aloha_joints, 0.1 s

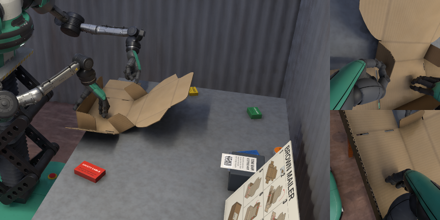R joints 35 28 -52 111 37 -93 21, 371 -51 821, -33 -24 -91, 73 54 -41, 96, tips 17 -9 124, 21 105 125, 3 109 124, -13 107 122, -28 102 103. L joints 26 39 -21 89 86 -81 47, 453 146 878, -49 -80 -35, -71 13 69, 0, tips 33 -78 94, 28 -110 122, 6 -40 64, -10 -38 59, -22 -38 54. Torso joints 281. Base. Camera 899 -1416 1727, -14 84 -53, 98 18 4
[0.461, 0.672, -0.371, 1.550, 1.500, -1.420, 0.813, 0.00, 0.033, -0.078, 0.094, 0.028, -0.110, 0.122, 0.006, -0.040, 0.064, -0.010, -0.038, 0.059, -0.022, -0.038, 0.054, 0.609, 0.485, -0.915, 1.941, 0.646, -1.630, 0.373, 1.00, 0.017, -0.009, 0.124, 0.021, 0.105, 0.125, 0.003, 0.109, 0.124, -0.013, 0.107, 0.122, -0.028, 0.102, 0.103, 0.281, 0.000, 0.000, 0.000]

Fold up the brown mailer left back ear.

[0.503, 0.604, -0.423, 1.501, 1.453, -1.392, 0.824, 0.00, 0.032, -0.078, 0.095, 0.029, -0.109, 0.122, 0.006, -0.040, 0.064, -0.010, -0.038, 0.059, -0.022, -0.038, 0.054, 0.607, 0.480, -0.919, 1.912, 0.653, -1.623, 0.362, 1.00, 0.014, -0.003, 0.125, 0.021, 0.106, 0.125, 0.004, 0.118, 0.123, -0.013, 0.107, 0.122, -0.028, 0.104, 0.103, 0.280, 0.000, 0.000, 0.000]
